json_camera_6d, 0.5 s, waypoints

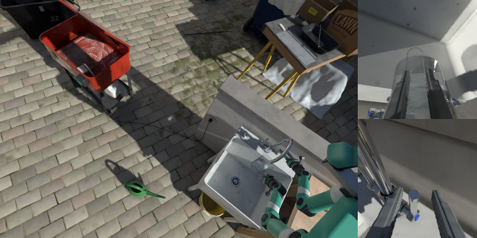R 804 247 1453, -10 -55 83, 96 16 23, 44. L 610 411 1412, -4 -10 99, -98 -19 -6, 22. Base. Camera 1730, 13 -43 -90
{"right": {"position": [0.804, 0.247, 1.453], "rotation": [0.256, -0.821, -0.510, 0.961, 0.159, 0.225], "gripper": 0.044}, "left": {"position": [0.610, 0.411, 1.412], "rotation": [-0.197, 0.976, 0.088, -0.980, -0.192, -0.057], "gripper": 0.022}, "base": [0.000, 0.000, 0.000]}

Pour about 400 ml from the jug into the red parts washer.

{"right": {"position": [0.834, 0.307, 1.420], "rotation": [0.086, -0.914, -0.396, 0.996, 0.073, 0.047], "gripper": 0.044}, "left": {"position": [0.587, 0.423, 1.410], "rotation": [-0.198, 0.975, 0.103, -0.980, -0.193, -0.057], "gripper": 0.000}, "base": [0.000, 0.000, 0.000]}
